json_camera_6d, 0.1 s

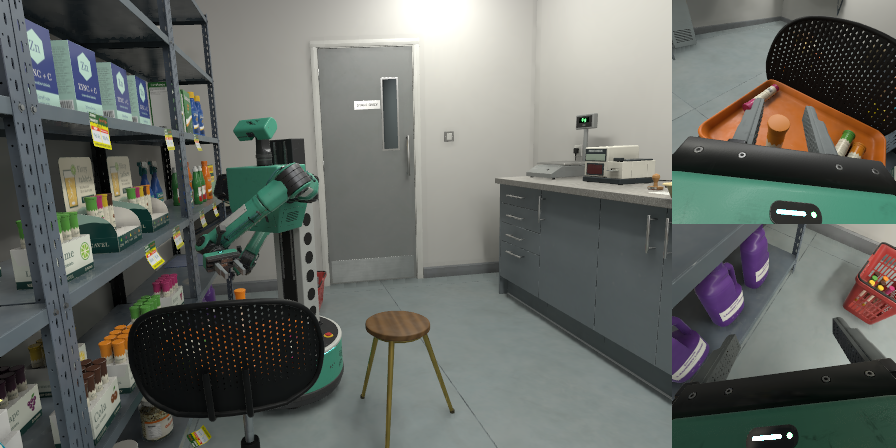R -522 270 2373, -31 45 84, 75 -42 51, 110. L -316 151 1326, 59 34 -73, -80 14 -58, 46. Base. Camera 1170, -5 -98 -17
{"right": {"position": [-0.522, 0.270, 2.373], "rotation": [-0.579, -0.789, 0.204, 0.752, -0.421, 0.507], "gripper": 0.110}, "left": {"position": [-0.316, 0.151, 1.326], "rotation": [0.094, -0.929, -0.357, -0.804, 0.140, -0.578], "gripper": 0.046}, "base": [0.000, 0.000, 0.000]}

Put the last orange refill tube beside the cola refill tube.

{"right": {"position": [-0.522, 0.270, 2.373], "rotation": [-0.580, -0.788, 0.205, 0.752, -0.421, 0.507], "gripper": 0.110}, "left": {"position": [-0.314, 0.156, 1.325], "rotation": [0.095, -0.929, -0.356, -0.806, 0.139, -0.576], "gripper": 0.046}, "base": [0.000, 0.000, 0.000]}
